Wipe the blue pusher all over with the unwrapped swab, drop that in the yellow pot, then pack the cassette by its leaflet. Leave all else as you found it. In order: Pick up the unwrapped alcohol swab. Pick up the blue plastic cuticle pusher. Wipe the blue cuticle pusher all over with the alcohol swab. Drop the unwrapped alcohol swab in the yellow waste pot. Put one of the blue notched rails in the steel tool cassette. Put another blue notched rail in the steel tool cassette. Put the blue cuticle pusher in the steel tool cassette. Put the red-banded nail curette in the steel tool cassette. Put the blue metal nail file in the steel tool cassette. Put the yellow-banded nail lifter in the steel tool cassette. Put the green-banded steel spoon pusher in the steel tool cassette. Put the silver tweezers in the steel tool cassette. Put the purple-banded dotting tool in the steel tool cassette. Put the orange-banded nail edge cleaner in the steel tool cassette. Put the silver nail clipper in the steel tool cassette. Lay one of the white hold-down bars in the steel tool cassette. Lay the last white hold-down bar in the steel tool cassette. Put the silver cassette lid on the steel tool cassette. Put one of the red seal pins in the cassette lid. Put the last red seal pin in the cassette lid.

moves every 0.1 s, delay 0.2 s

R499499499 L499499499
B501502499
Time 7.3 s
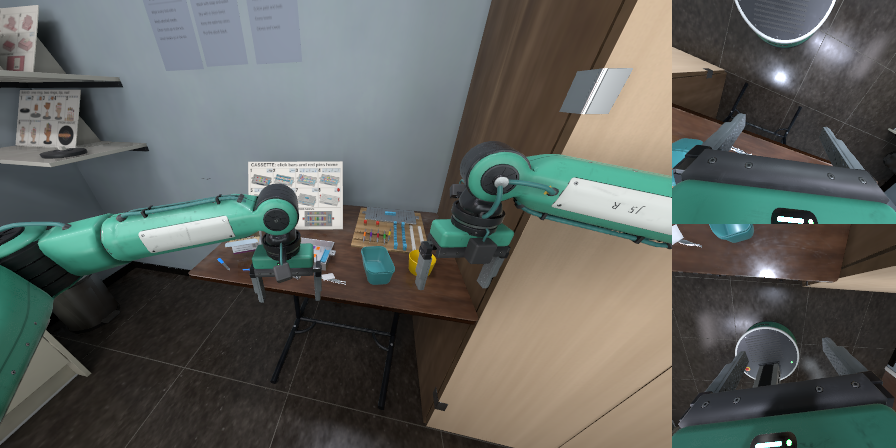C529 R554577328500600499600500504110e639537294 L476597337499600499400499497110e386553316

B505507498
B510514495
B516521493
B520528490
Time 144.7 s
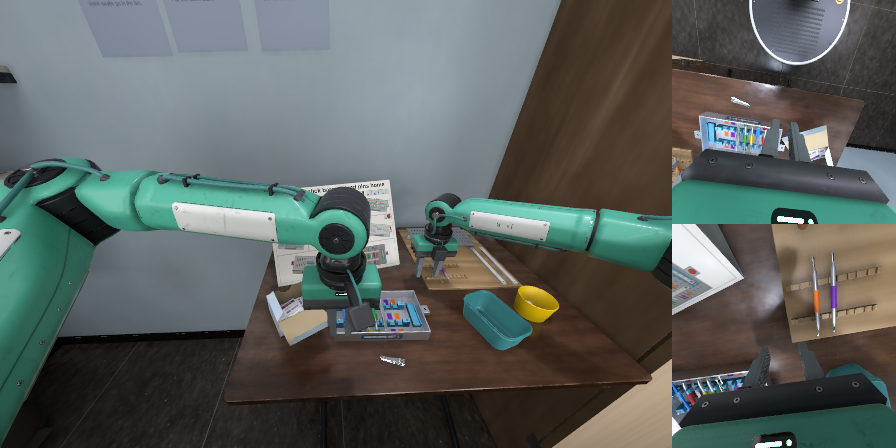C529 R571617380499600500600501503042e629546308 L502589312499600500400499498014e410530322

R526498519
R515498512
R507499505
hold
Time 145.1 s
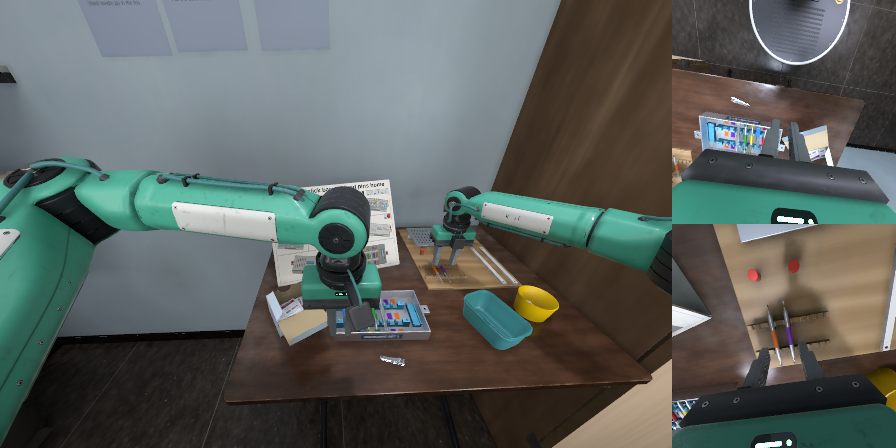C529 R587617392499600500600501503042e629548309 L502588312499600500400499498014e410530322

hold
hold
hold
hold
hold
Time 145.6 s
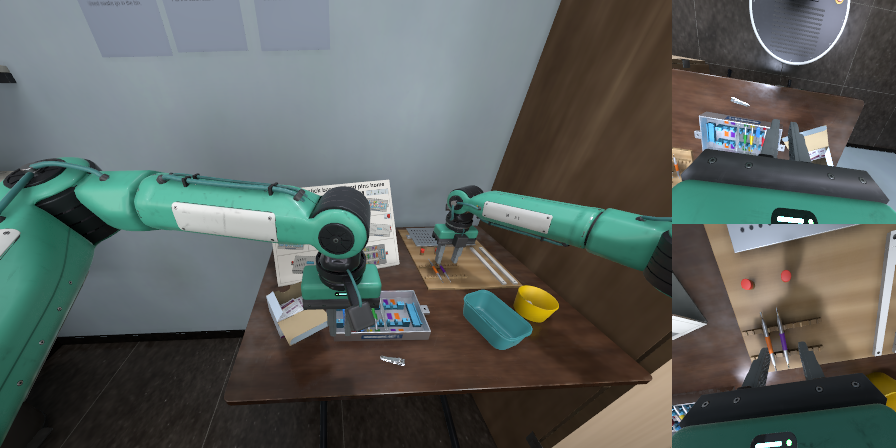C529 R589617393500600500600500503042e628548309 L502588312499600500400499498014e410530322

R498498499
hold
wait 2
R499506498500500499476
R499513498
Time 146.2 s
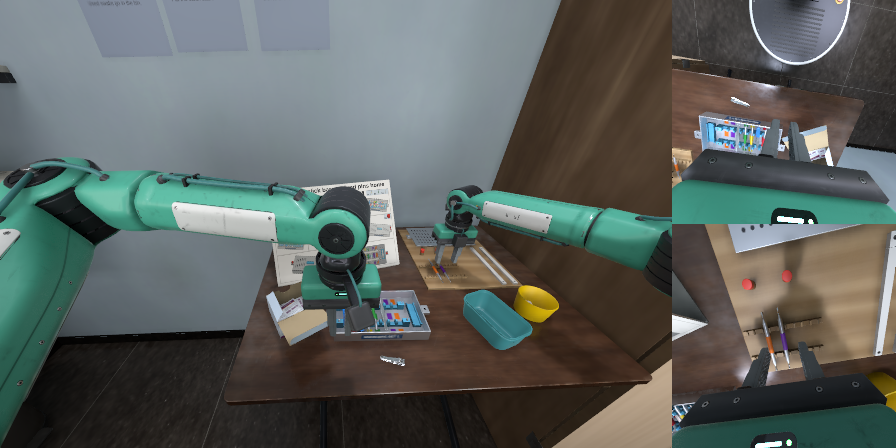C529 R589617393500600500600500503042e628548309 L502588312499600500400499498014e410530322

R499516498
R499513499
R499511499
R499510499
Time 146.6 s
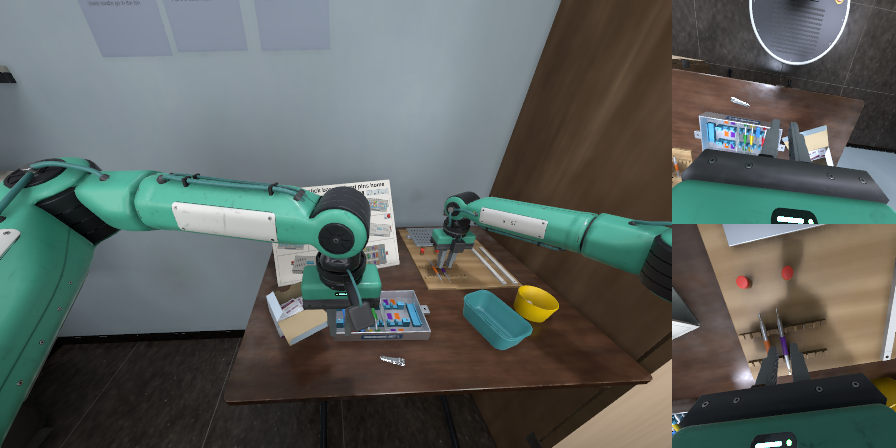C529 R589623393501600500600499503018e628550309 L502588312499600500400499498014e410530322

hold
R500501499
hold
R499499499500499500482
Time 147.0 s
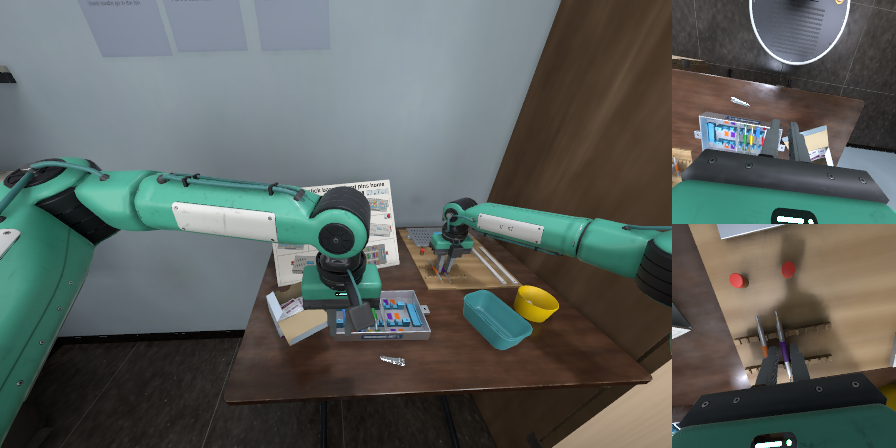C529 R589627393501600500600499503018e628552310 L502588312499600500400499498014e410530322

hold
R499499499500500500500
hold
hold
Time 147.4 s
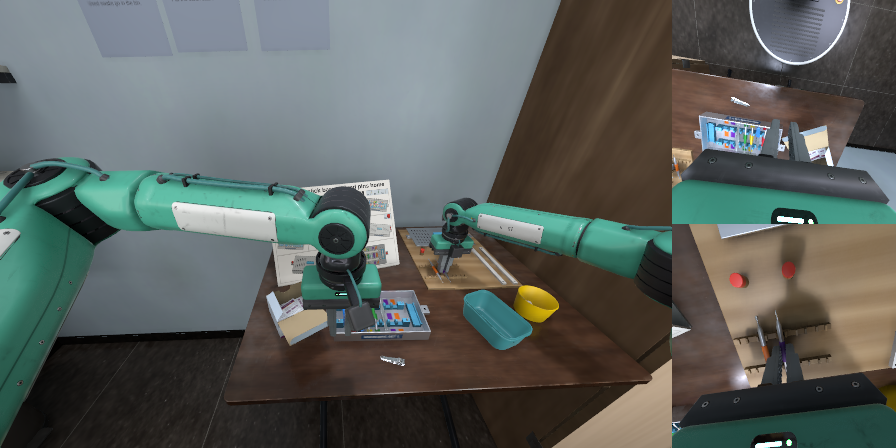C529 R589627393501600500600499504007e628552310 L502588312499600500400499498014e410530322

hold
R499489499
R498479498
R495475495
R489479491
R477488481e500490498
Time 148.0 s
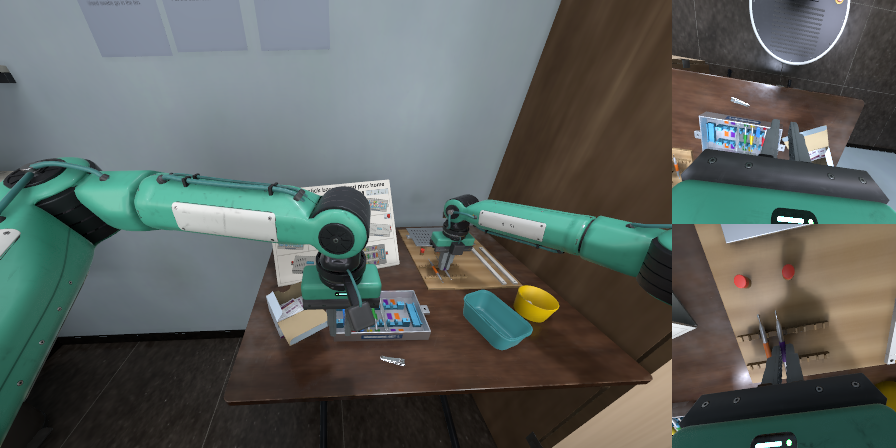C529 R588623393500600500600500504007e628551309 L502588312499600500400499498014e410530322

R465495471
R456498464
R453498463499501501500
R453499462
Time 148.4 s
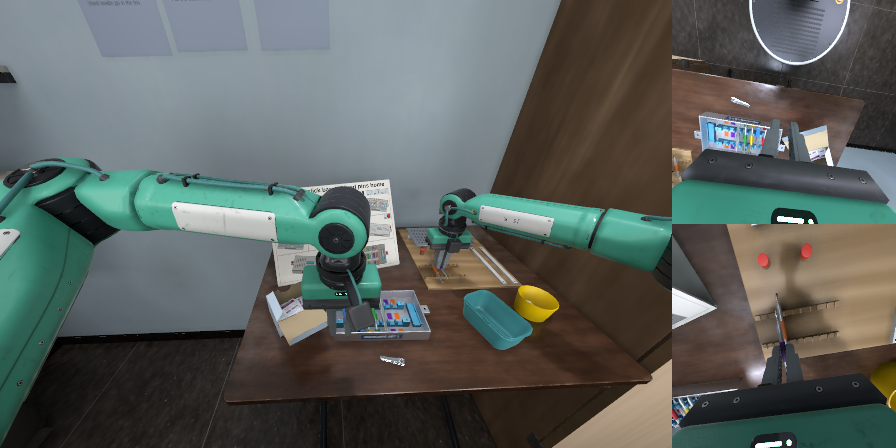C529 R580617385501600500600499504007e629546308 L502588312499600500400499498014e410530322

R452499462e492494506
R452499461e488493509
R452499462e486494511
R456499464e484496512
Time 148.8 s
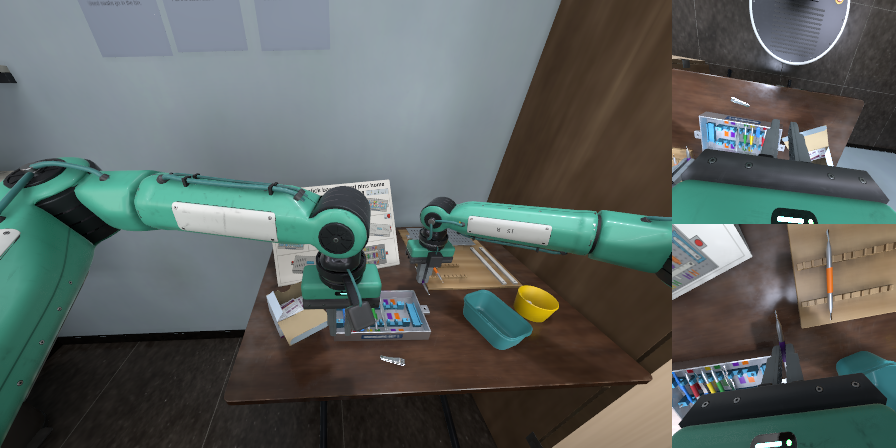C529 R563617372500600500600500503007e628544308 L502588312499600500400499498014e410530322

R460500468e484497512
R470504475e485499511
R480506483
R490505491
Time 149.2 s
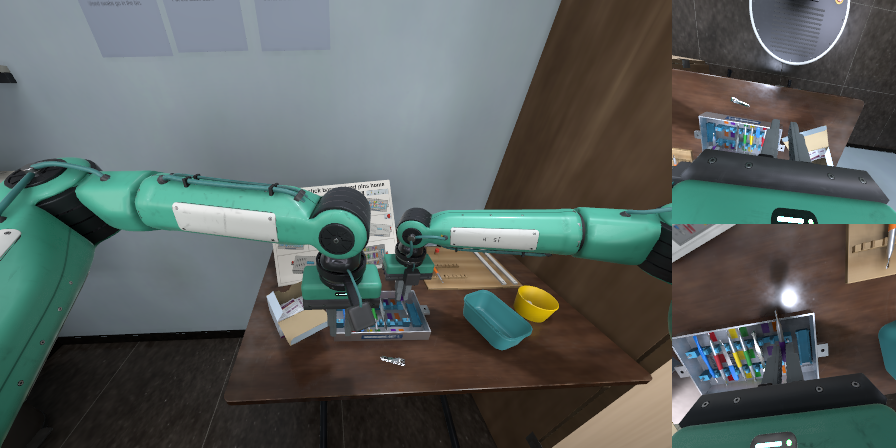C529 R544617356500600500600500503007e622542313 L502589312499600500400499498014e410531322

R496501497500501500500
hold
hold
hold
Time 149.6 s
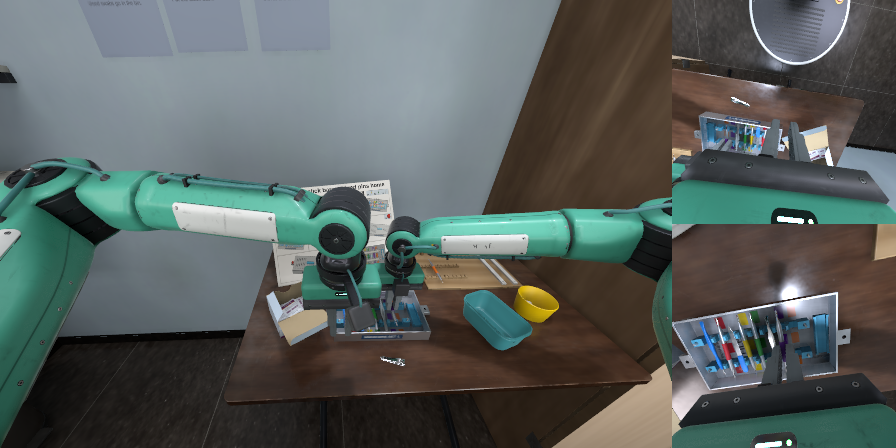C529 R536620350500600499600500502007e619542315 L502589312499600500400499498014e410530322

hold
hold
R500499500
hold
R500500499
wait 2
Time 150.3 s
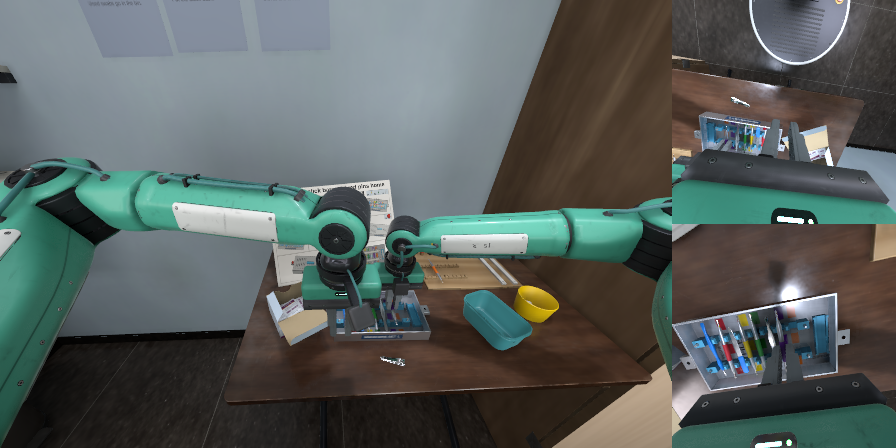C529 R537620351500600499600500502007e619542315 L502589312499600500400499498014e410530322

R500505499
R500511498
R499512498500499501500
R499511499
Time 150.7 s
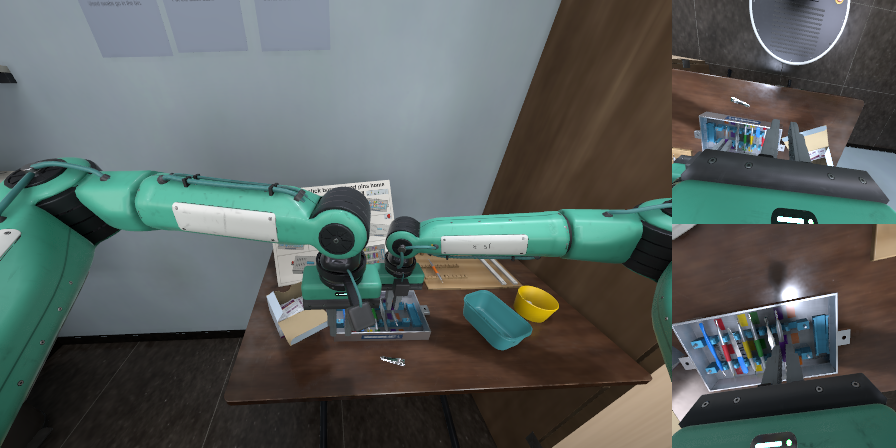C529 R537621351500600499600500502007e619543315 L502589312499600500400499498014e410530322

R500510499500500500500
R500509499
R499505499
R499501499500500500510
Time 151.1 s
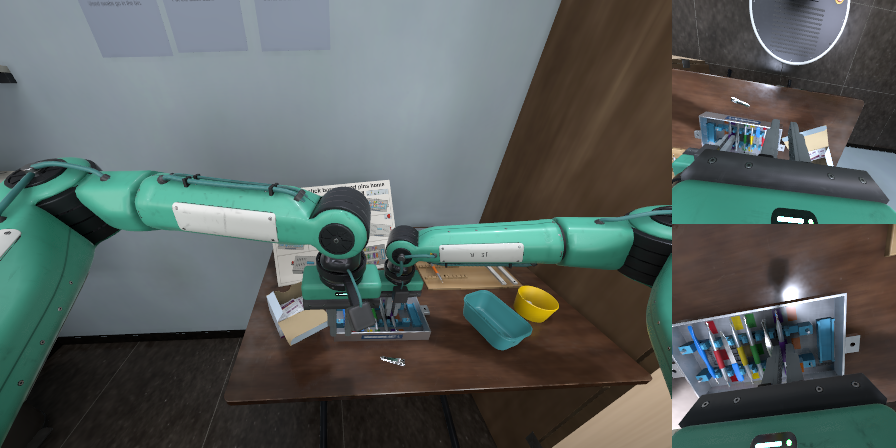C529 R537626351499600499600501502007e619546316 L502589312499600500400499498014e410530322

R499500499500500500504
hold
R500499499
hold
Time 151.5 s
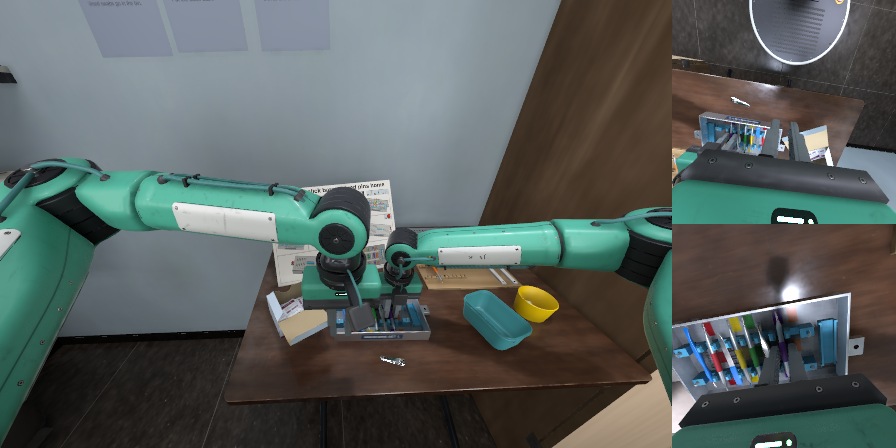C529 R537628351499600499600501502011e619546316 L502589312499600500400499498014e410530322

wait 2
R499487499
R501476500500500500531
R507474506
R516480514
